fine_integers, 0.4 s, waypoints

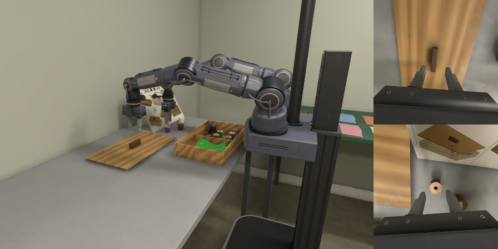R 660 -47 77, -1 0 -100, 20 -98 0, 46. L 686 248 107, 0 0 -100, -100 1 0, 44. Base. Camera -59 1230 510, 40 -86 -30, -91 -42 1
65990,-4709,7689,-31218,-3133,111,4619,68581,24755,10730,-22101,22272,-35,4387,0,0,0

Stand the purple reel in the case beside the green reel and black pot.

66646,-4615,6836,-31245,-2982,-60,4619,68577,24746,10727,-22102,22272,-23,4387,1,-6,1
